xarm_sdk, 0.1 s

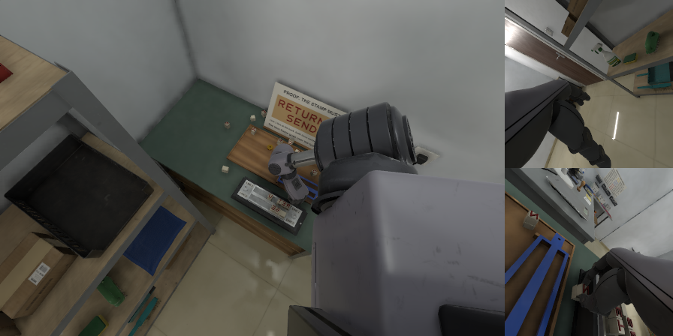R 24 -349 828, 6 24 -97, -77 63 11, 5, tips 14 31 123, 22 59 125, 5 44 71, -11 40 63, -27 38 56. L 277 281 932, -1 34 -94, -92 -37 -12, 96, tips 15 12 123, 26 -105 124, 5 -106 125, -16 -106 122, -40 -102 103. Base. Head -83 66. Camera 167 -59 1751, 5 -40 -91, -99 -12 0
right.set_servo_cartesian([24.3, -348.6, 827.8, 173.6, 12.6, -130.4])
right.set_gripper_position(45)
right.move_thumb(14.2, 31.5, 123.4)
right.move_index(21.5, 59.4, 125.0)
right.move_middle(5.0, 43.7, 70.6)
right.move_ring(-11.4, 40.2, 63.0)
right.move_little(-27.2, 37.9, 56.5)
left.set_servo_cartesian([276.6, 281.1, 932.3, -172.5, 18.3, -65.8])
left.set_gripper_position(850)
left.move_thumb(15.1, 12.0, 123.1)
left.move_index(25.9, -105.4, 124.4)
left.move_middle(5.0, -106.2, 125.3)
left.move_ring(-16.1, -106.2, 121.7)
left.move_little(-39.7, -102.0, 103.2)
base.move(0.0, 0.0, 0.0)
head.move(-83.2, 66.0)

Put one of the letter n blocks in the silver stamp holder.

right.set_servo_cartesian([26.6, -349.4, 866.8, 173.6, 12.6, -132.4])
right.set_gripper_position(0)
right.move_thumb(16.7, 44.1, 119.6)
right.move_index(20.6, 47.1, 120.4)
right.move_middle(5.0, 43.7, 68.3)
right.move_ring(-11.4, 40.2, 60.6)
right.move_little(-27.1, 37.8, 54.5)
left.set_servo_cartesian([276.5, 280.7, 932.3, -172.5, 18.3, -65.8])
left.move_thumb(15.0, 12.0, 123.1)
left.move_ring(-16.1, -106.4, 121.7)
base.move(-0.1, -0.1, 0.0)
